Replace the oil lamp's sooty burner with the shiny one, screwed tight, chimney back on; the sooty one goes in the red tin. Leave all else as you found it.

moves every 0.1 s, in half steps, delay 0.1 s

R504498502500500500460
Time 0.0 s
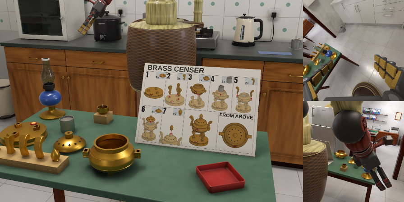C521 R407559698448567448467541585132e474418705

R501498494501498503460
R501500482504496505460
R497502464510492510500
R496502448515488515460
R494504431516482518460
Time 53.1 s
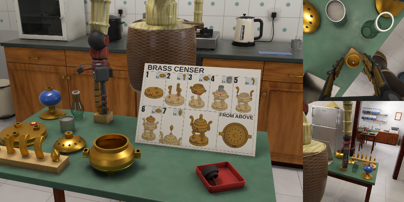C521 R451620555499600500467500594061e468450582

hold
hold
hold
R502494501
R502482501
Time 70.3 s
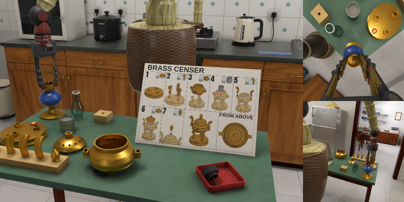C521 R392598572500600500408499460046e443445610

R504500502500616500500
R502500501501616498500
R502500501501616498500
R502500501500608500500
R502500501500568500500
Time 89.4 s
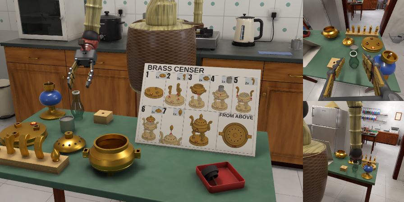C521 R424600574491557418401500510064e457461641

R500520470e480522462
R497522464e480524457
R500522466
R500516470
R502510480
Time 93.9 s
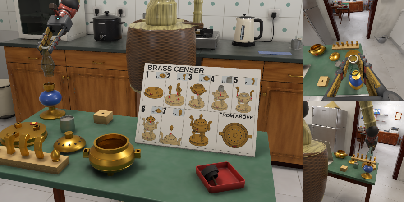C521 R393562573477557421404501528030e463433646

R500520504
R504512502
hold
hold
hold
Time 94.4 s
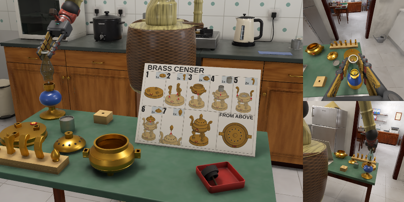C521 R392567574475557421405500530030e460437646

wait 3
R503504504
R503514504
R501518503
R501516503
R503514504
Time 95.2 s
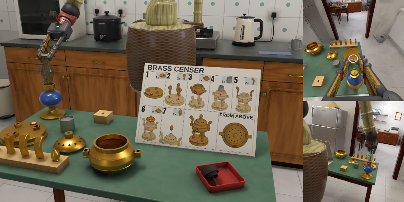C521 R392570574476557421405500530030e458440645

R505514503
R504512502
R502512501
R501506503
hold
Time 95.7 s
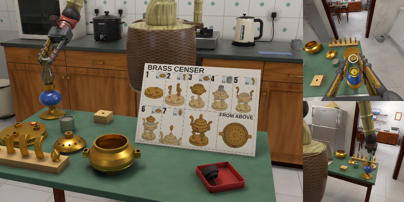C521 R392574574476557421405500530030e457443644

hold
hold
hold
R504498502500500500530
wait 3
R501496503
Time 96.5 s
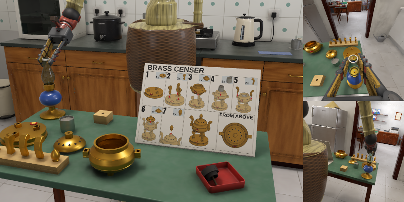C521 R392574574476557422405500530032e457443644

hold
hold
hold
hold
hold
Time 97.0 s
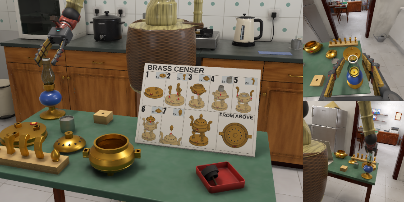C521 R392574574476557421405500530060e457443644

R503490506500500500540
R506478515500500500540
R509460525500500500540
R513444534500500500540
R513434539500500500540
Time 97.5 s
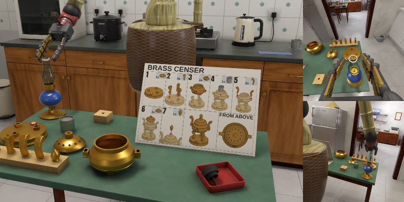C521 R394567578475557422405500530062e461437648

R515434540500498500540
R512442536500498500540
R511452531500500500535
R506462522
R507470517
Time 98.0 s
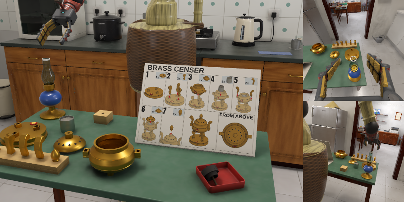C521 R396554587475557422405500531101e469426653

R505482512498498499500
R503490506
hold
hold
hold
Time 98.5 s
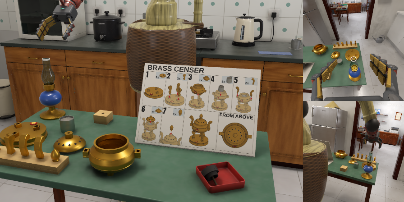C521 R397552588476557421405500530110e470425654

hold
hold
hold
hold
hold
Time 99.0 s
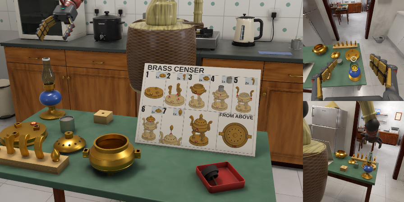C521 R397552588476557421405500530110e470425654

hold
hold
hold
hold
hold
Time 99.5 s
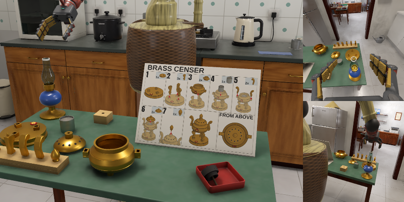C521 R397552588476557421405500530110e470425654

done
